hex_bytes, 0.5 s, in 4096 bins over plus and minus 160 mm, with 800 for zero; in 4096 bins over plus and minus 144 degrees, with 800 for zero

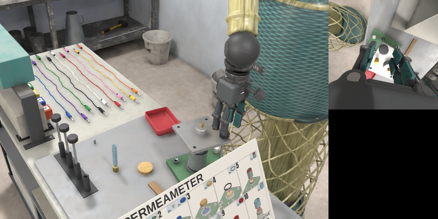R 203 593 759, -1 100 0, -77 -1 -64, 46. Base. Camera 840, 2 59 81, 100 -4 0

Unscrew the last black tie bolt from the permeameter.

8058058428017FB81197A800800800
